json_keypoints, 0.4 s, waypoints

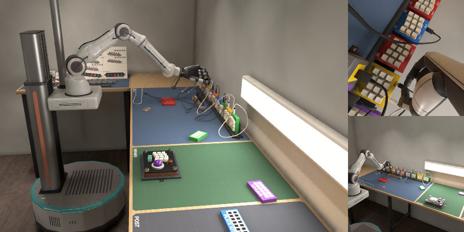R 931 102 132, 78 -60 -20, 61 79 -3, 0, tips 25 54 156, 26 79 156, 9 65 89, -14 61 79, -31 60 72. Base. Camera 420 -1954 659, 12 93 -35, 99 -12 1
{"arm": {"points": [838.3, 174.0, 156.2, 925.2, 94.2, 132.5, 937.4, 110.1, 132.0], "thumb": [25.2, 54.0, 155.8], "index": [26.4, 78.7, 156.4], "middle": [9.1, 64.5, 88.6], "ring": [-14.1, 61.3, 78.8], "little": [-31.4, 59.9, 71.9]}, "base": [0.0, 0.0, 0.000]}

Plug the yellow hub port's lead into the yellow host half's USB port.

{"arm": {"points": [836.1, 171.3, 144.5, 923.9, 92.6, 120.1, 935.8, 108.7, 119.4], "thumb": [28.9, 84.1, 135.7], "index": [31.8, 50.8, 137.6], "middle": [9.1, 64.5, 88.7], "ring": [-14.4, 61.5, 79.1], "little": [-30.7, 59.9, 72.3]}, "base": [0.0, -0.1, 0.000]}
